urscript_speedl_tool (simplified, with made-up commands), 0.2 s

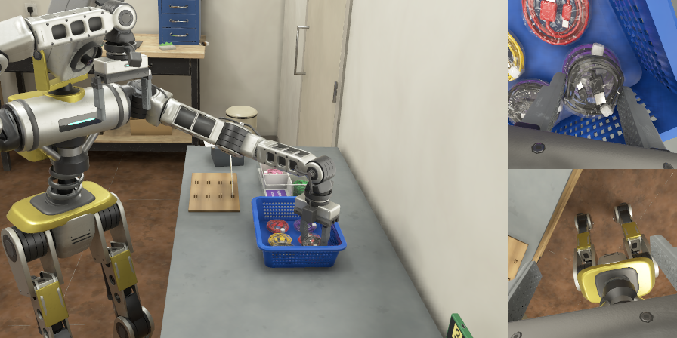R -283 385 1168, 0 100 0, -69 0 -72, 110. L 187 749 1208, 0 100 0, 77 -1 -64, 52. Base. Camera 805, 1 41 91, 100 -4 0

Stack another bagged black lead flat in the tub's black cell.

right: speedl(in_tool([0.000, 0.000, 0.000, 0.00, 0.00, 0.00]), a=5)
right: rq_move(0)
left: speedl(in_tool([0.036, -0.034, -0.195, 0.00, 0.00, 0.00]), a=5)
left: rq_move(135)
set_base([0.000, 0.000, 0.00])
